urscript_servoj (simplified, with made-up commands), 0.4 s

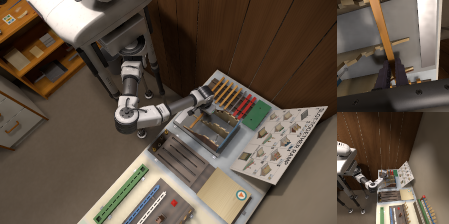R joints 46 104 -102 128 -85 69 -17, 603 114 53, 0 6 -100, -99 -11 0, 11. Torso joints 644. Base. Camera 871 -258 1106, -35 20 -91, 67 74 -9
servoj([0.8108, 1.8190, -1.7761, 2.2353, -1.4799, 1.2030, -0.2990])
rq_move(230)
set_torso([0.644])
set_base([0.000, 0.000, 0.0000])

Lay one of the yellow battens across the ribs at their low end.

servoj([0.8979, 1.7477, -1.7822, 2.2442, -1.4931, 1.1182, -0.3794])
rq_move(236)
